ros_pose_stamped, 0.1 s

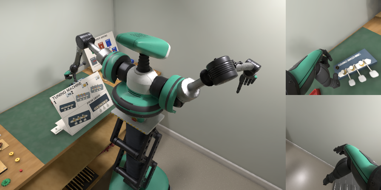R 391 -450 419, 0 0 -100, 100 0 0, 96, tips 15 -12 123, 21 106 124, 4 106 125, -13 107 122, -28 104 102. L 63 797 74, -1 0 -100, 4 -100 0, 30, tips 16 -16 108, 15 -79 112, 6 -44 74, -10 -40 65, -21 -39 59. Base. Camera -746 -526 1092, 64 44 -62, 60 -80 5
right_pose: {position: {x: 0.3908, y: -0.4501, z: 0.4185}, orientation: {x: -0.707, y: -0.707, z: 0.001, w: 0.001}}
right_gripper: {position: 0.0960}
right_thumb: {thumb_x: 0.0149, thumb_y: -0.0120, thumb_z: 0.1231}
right_index: {index_x: 0.0211, index_y: 0.1056, index_z: 0.1242}
right_middle: {middle_x: 0.0039, middle_y: 0.1063, middle_z: 0.1253}
right_ring: {ring_x: -0.0125, ring_y: 0.1067, ring_z: 0.1216}
right_little: {little_x: -0.0282, little_y: 0.1044, little_z: 0.1022}
left_pose: {position: {x: 0.0634, y: 0.7971, z: 0.0742}, orientation: {x: -1.000, y: -0.019, z: 0.005, w: 0.002}}
left_gripper: {position: 0.0302}
left_thumb: {thumb_x: 0.0160, thumb_y: -0.0161, thumb_z: 0.1077}
left_index: {index_x: 0.0154, index_y: -0.0791, index_z: 0.1119}
left_middle: {middle_x: 0.0064, middle_y: -0.0436, middle_z: 0.0742}
left_ring: {ring_x: -0.0096, ring_y: -0.0397, ring_z: 0.0654}
left_little: {little_x: -0.0212, little_y: -0.0389, little_z: 0.0595}
base: {forward: 0.0000, left: 0.0000, turn_left: 0.000}

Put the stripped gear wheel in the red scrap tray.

right_pose: {position: {x: 0.3910, y: -0.4501, z: 0.4185}, orientation: {x: -0.707, y: -0.707, z: 0.001, w: 0.001}}
left_pose: {position: {x: 0.0526, y: 0.8018, z: 0.0650}, orientation: {x: -1.000, y: -0.027, z: 0.004, w: -0.003}}
left_gripper: {position: 0.0183}
left_thumb: {thumb_x: 0.0170, thumb_y: -0.0238, thumb_z: 0.1060}
left_index: {index_x: 0.0170, index_y: -0.0701, index_z: 0.1072}
left_middle: {middle_x: 0.0061, middle_y: -0.0436, middle_z: 0.0737}
left_ring: {ring_x: -0.0096, ring_y: -0.0399, ring_z: 0.0647}
left_little: {little_x: -0.0208, little_y: -0.0390, little_z: 0.0591}
base: {forward: 0.0001, left: -0.0001, turn_left: 0.000}
